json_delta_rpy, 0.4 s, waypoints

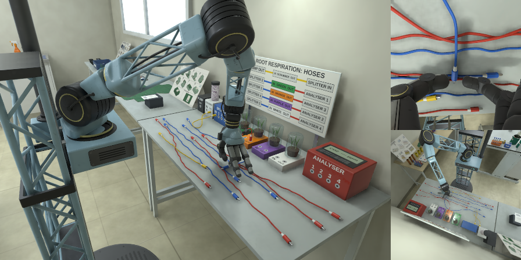R 590 -92 38, -9 -5 -99, -6 -100 5, 22, tips 0 -24 157, 30 125 157, 0 22 160, -30 122 159. Base. Camera -23 -839 659, 46 78 -43, 86 -51 0

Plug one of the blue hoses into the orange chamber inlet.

{"arm": {"position": {"x": 7.2, "y": -2.1, "z": -25.9}, "rotation": {"roll": -0.2, "pitch": 0.1, "yaw": -1.2}, "thumb": {"thumb_x": 0.0, "thumb_y": 0.2, "thumb_z": -0.1}, "index": {"index_x": 0.0, "index_y": -0.6, "index_z": 1.0}, "middle": {"middle_x": 0.0, "middle_y": 0.7, "middle_z": -0.1}, "ring": {"ring_x": 0.0, "ring_y": 3.3, "ring_z": -3.2}}}
